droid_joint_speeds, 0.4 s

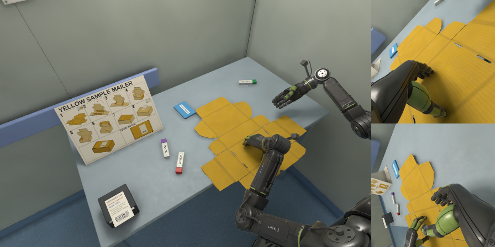R joints 54 28 -13 53 83 -91 63, 610 -212 916, -15 99 -8, 59 3 -80, 62, tips 15 9 125, 21 86 125, 4 85 126, -12 87 122, -27 88 109. L joints 39 13 -50 106 14 -93 45, 488 16 797, 1 -1 -100, -99 15 -1, 88, tips 14 5 124, 21 -98 126, 3 -98 125, -13 -99 122, -28 -98 106. Torso joints 341. Base. Camera 123 569 1687, 59 -30 -75, -50 -87 -5

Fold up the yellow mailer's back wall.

[0.01, -0.01, -0.01, -0.03, 0.00, 0.00, -0.01, 0.35, 0.000, 0.000, 0.000, 0.000, 0.000, 0.000, 0.000, 0.000, 0.000, 0.000, 0.000, 0.000, 0.000, 0.000, 0.000, -0.02, 0.00, -0.01, -0.04, -0.01, 0.05, 0.00, 0.08, 0.000, 0.000, 0.000, 0.000, 0.000, 0.000, 0.002, -0.006, 0.002, 0.000, 0.000, 0.000, 0.000, 0.000, 0.000, 0.000, 0.000, 0.000, 0.000]
